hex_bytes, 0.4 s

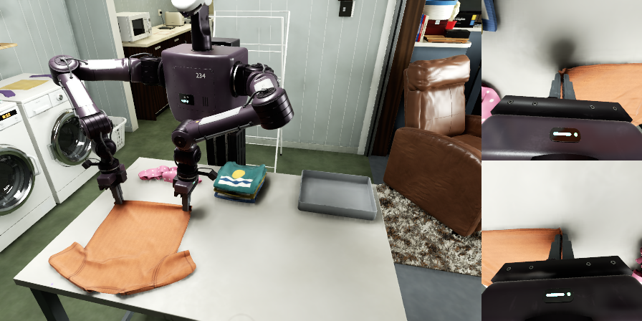R -448 686 895, 8 99 -10, 12 9 99, 3. L -200 687 855, -12 99 -4, -21 -7 -98, 4. Base. Camera 1513, -1 51 86, 100 1 0

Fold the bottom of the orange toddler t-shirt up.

79C9557E68077F9854F6E8326EF7E081B807850F59800800800
